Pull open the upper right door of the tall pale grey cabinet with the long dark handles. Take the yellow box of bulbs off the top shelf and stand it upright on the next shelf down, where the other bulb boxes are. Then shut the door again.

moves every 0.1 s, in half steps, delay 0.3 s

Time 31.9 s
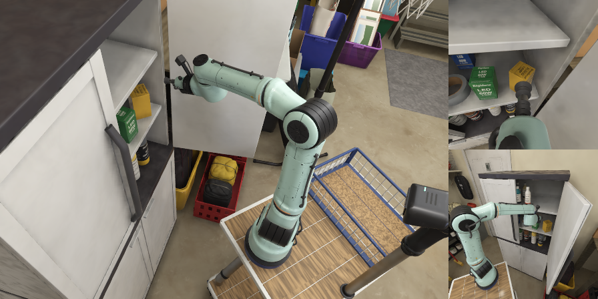C551 R464685468418534547536467587040e564636381

R503490479512494488500
R504484476515492487500
R507480475515492487500
R510474474517492488500e502498461
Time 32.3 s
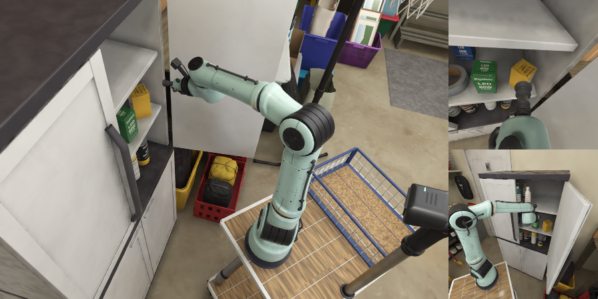C551 R464684465419537546530459586040e561636376

R512470473517492488500e510498463
R517462468518492489500e516500459
R524458471518494490500e522500457
R528454471517494492500e525502459
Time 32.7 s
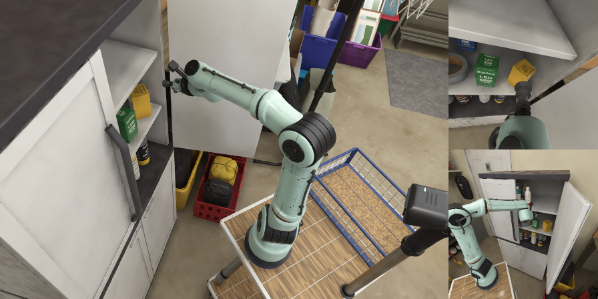C551 R465680459420540545519445582040e559635367

R532452473517494492500e533502460
R536450473517494492500e540504465
R542448475516494494500e545504468
R547446477514494498500e552506473
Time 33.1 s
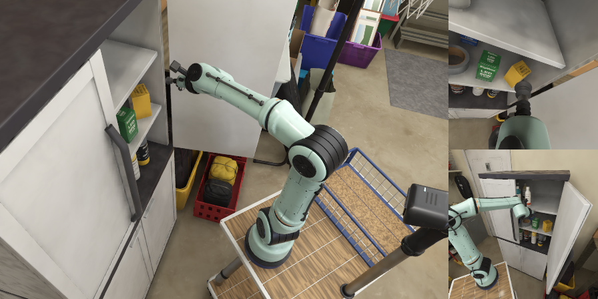C551 R470670452421540547510434574040e564635358

R552448482512494499500e557508480
R556454488510496498500e560508488
R558458493510496498500e563510496
R560464498507496499500e565512503
